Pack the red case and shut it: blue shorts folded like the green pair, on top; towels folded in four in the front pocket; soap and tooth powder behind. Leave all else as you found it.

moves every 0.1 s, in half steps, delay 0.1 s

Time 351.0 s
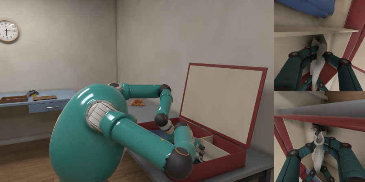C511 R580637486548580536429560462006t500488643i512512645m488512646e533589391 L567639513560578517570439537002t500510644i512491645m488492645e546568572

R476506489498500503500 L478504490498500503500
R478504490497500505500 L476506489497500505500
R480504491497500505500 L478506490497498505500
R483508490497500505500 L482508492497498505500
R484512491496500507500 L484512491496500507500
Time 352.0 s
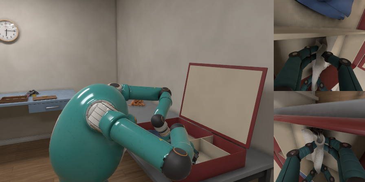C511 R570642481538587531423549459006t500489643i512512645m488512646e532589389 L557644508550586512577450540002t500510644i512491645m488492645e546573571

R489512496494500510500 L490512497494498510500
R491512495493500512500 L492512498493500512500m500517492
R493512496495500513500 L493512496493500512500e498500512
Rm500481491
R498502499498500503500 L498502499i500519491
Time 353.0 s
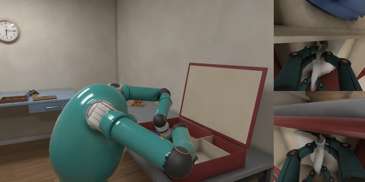C511 R567645480529592527418538457006t500489643i512513646m488513646e533588391 L554647507540591507581460542002t500510643i512490646m488491645e545574574

L500500500
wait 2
R501500498499500502500 L500500500498500503500
R501500498497500505500t500520490m500482491 L500500500497500505500t500483491i500515493m500513494
R502498501498500508500t500514494i500487495m500487494 L501500503496498507500t500495498i500504498m500503498
R500498500498500508500t500501500i500498499m500498498 L501500503496498507500t500506502i500495501m500494501
R500498500496500507500t500490502i500507500m500507500 L500498500496500507500t500512502i500489501m500489501
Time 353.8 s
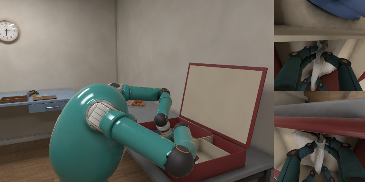C511 R567645480524594525416533457008t500489643i512514646m488514646e534588392 L554647507536593505583465544007t500512644i512488646m488488646e545574576

R500500500496500507500t500490502i500506500m500505500 L500500500498500508500t500509502i500494501m500493501
R500500500495498509500t500485502i500511500m500511500 L502500501498500508500t500515500i500487499m500488500
R502498501496498507500t500491501i500506500m500506500 L500500500495500509500t500505500i500496500m500496500
R501498503498500508500t500492500i500507500m500508500 L500498500495500509500t500507500i500493500m500492500
R499498502497500510500t500497500m500504500 L500498500496500507500t500503500m500496500
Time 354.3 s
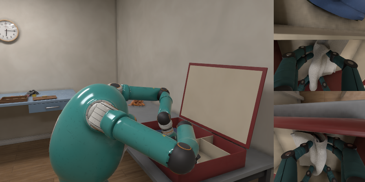C511 R567645480517596522414526455035t500473646i512525646m488525647e536587395 L554647507529596503585473544033t500526646i512476647m488476647e544574578

R502498501495500509500t500496500i500506500m500506500 L501498498496500507500t500505500i500494500m500493500
R502498501496500507500t500496500 L500498500495500509500t500503500i500497500m500497500
R500500500496500507500t500495500i500505500m500505500 L502498501495500509500t500505500i500494500m500494500
R500500500495500509500i500504500 L502498501495500509500t500503500i500496500m500497500
R500500500497500510500t500495500i500505500m500505500 L500500500495500509500t500506500i500494500m500494500
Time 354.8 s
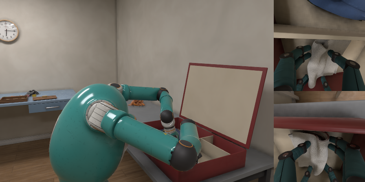C511 R567645480510598518413517454048t500467645i512532646m488532647e538586398 L554647507522598499587481545047t500533646i512468647m488469647e543574581

R500496500498500508500i500504500 L500498500496500507500t500503500i500497500m500497500
R500484500496500507500t500496500i500504500m500504500 L498484499499500506500t500504500i500496500m500496500
R498470499t500497500i500503500m500503500 L498470499499500506500t500503500i500497500m500496500
R498464499498500503500 L498464499497500505500t500503500i500497500
R498464499497500505500t500498500i500503500m500503500 L497464498497500505500t500503500i500497500m500497500
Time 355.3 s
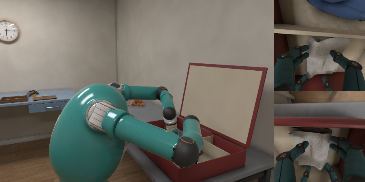C511 R567639480504599516412511454058t500462645i512537646m488537647e540583399 L554641507516599496588488546058t500538646i512463647m488463647e543572583

R498464499497500505500 L497464498498500503500e500474504
R498462499498500503500 L498460499498500503500
R504446500t500499500 L503446502499500502500
R510430506501500498500 L509432505501500498500
R514422508502500497500 L511422504
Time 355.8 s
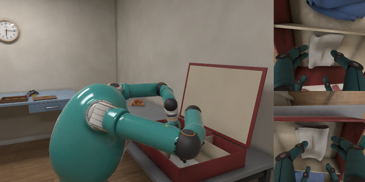C511 R567626480503599514412509454062t500460645i512539646m488539647e542576401 L554628507515599495588489546061t500540646i512462647m488462647e542564584

R513422505 L511422504501500498500
R513422505501500498500 L512422507502500497500
R512424507502500497500 L512422507
R514424508502500497500 L513422505502500497500
R513428505 L511428504e492454498
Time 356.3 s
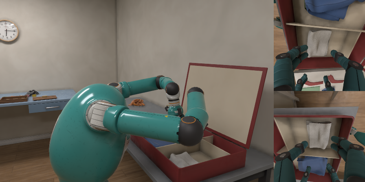C511 R571605482505599516412512454062t500460645i512539646m488539647e544566403 L558607509517598496588486546061t500540646i512461647m488462647e541552585

R507454504501500498500 L507456504
L502484501
L500500500
hold
hold
B500501500
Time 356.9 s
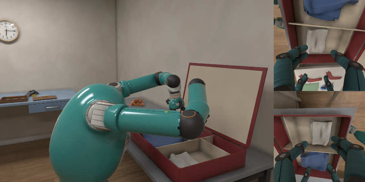C511 R572599482506598516412513454062t500460645i512539646m488539647e544563404 L559601509518598497588486546061t500540646i512461647m488462647e540548585

B499503500
B498505500
B497506500
B497508500
B496510500
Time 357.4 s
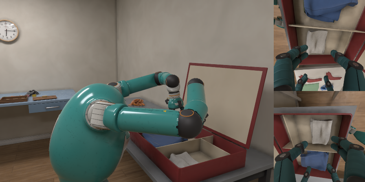C511 R570599485506598516412513454062t500460645i512539646m488539647e543563407 L558601512518598497588485546061t500540646i512461647m488462647e539548588

B495512500
B494513500
B494515500
B493517500
B493519500
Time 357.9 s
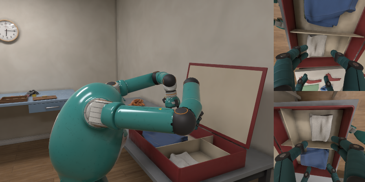C511 R567599492506598516412513454062t500460645i512539646m488539647e540563414 L554601519518598497588485546061t500540646i512461647m488462647e535548595

B492520500
B491522500
B490524501
B490525501
B490526500
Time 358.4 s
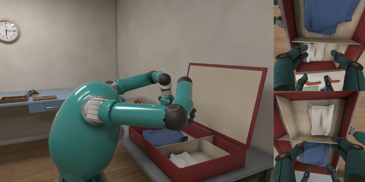C511 R561599504506598516412513454062t500460645i512539646m488539647e534563426 L549601531518598497588485546061t500540646i512461647m488462647e530548607

B489528500
B488529500
B487530500
B487532500
B487533500
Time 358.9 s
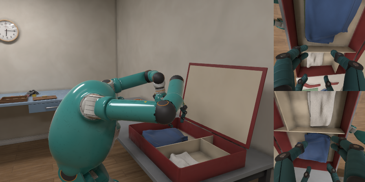C511 R554599520506598516412513454062t500460645i512539646m488539647e527563442 L541601547518598497588485546061t500540646i512461647m488462647e522548623

B487534500
B486535500
B485536501
B485536501
B485537500
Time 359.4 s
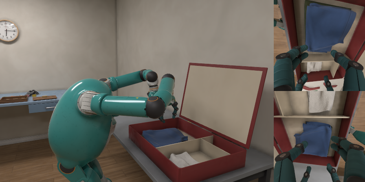C511 R545599539506598516412513454062t500460645i512539646m488539647e518563461 L533601566518598497588485546061t500540646i512461647m488462647e513548642

B485538500
B484539500
B484540500
B484540500
B484540501
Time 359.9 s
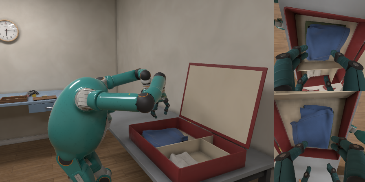C511 R536599560506598516412513454062t500460645i512539646m488539647e509563482 L523601587518598497588485546061t500540646i512461647m488462647e504548662

B483541501
B483541500
B483541500
B484541500
B484541500
